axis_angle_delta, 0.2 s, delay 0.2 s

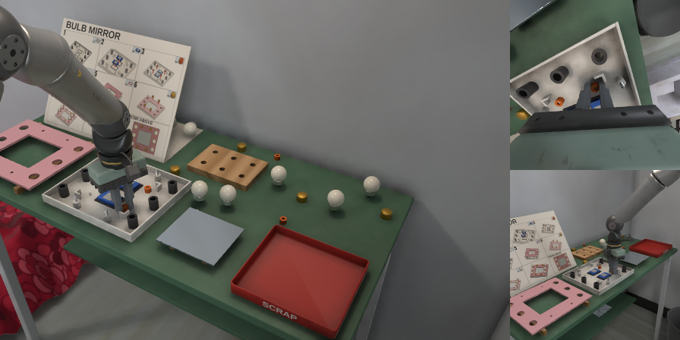R 547 87 21, 0 0 -100, -94 34 0, 15. Base. Camera -29 -535 702, 72 37 -58, 48 -88 3

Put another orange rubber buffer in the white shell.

position: 0.0 0.0 0.0; rotation: 0.23 0.97 0.01 0.1; gripper: 3.0
base: 0.0 0.0 0.0
